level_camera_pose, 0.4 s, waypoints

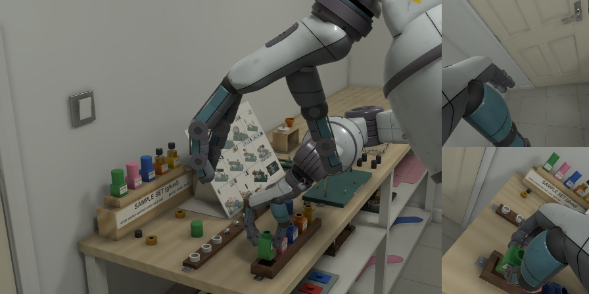R 96 645 1222, 0 100 0, -86 0 51, 30, tips 22 33 153, 34 83 154, 9 83 154. L 50 215 596, 0 100 0, 100 0 -3, 119, tips 21 14 152, 30 -130 154, 6 -130 154. Base. Camera 733, -1 31 95, 100 3 0
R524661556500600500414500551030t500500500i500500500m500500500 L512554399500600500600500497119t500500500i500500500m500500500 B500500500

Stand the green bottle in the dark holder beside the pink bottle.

R524662555500600500414500550015t504533488i498483495m499484494
